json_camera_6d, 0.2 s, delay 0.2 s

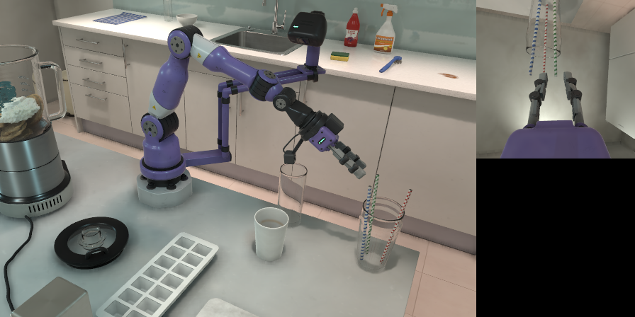R 249 19 861, 74 68 4, 30 -38 88, 28. Camera 649, 2 -87 -49
{"arm": {"position": [0.249, 0.019, 0.861], "rotation": [-0.609, 0.634, 0.476, 0.295, -0.376, 0.878], "gripper": 0.028}}

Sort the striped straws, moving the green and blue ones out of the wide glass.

{"arm": {"position": [0.263, 0.032, 0.862], "rotation": [-0.609, 0.634, 0.476, 0.295, -0.376, 0.878], "gripper": 0.028}}
